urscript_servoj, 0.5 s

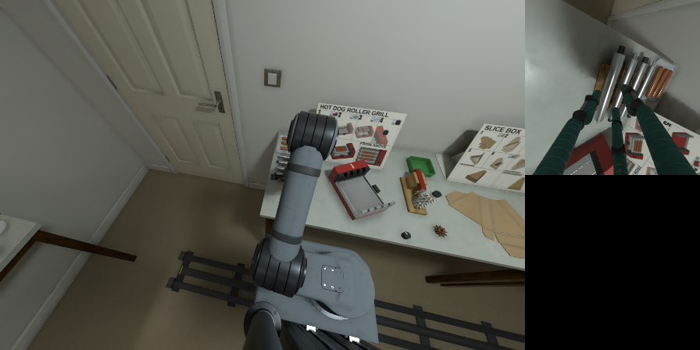R joints -89 94 45 128 2 -30 38, 510 128 936, 53 -1 -84, 42 87 26, 47. Torso joints 856. Base. Camera 8 183 1677, 53 11 -84, 20 -98 0
servoj([-1.5553, 1.6478, 0.7850, 2.2376, 0.0293, -0.5163, 0.6687])
rq_move(162)
set_torso([0.856])
set_base([0.000, 0.000, 0.0000])

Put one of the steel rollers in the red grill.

servoj([-1.5384, 1.6406, 0.8816, 2.1825, 0.0336, -0.5732, 0.6952])
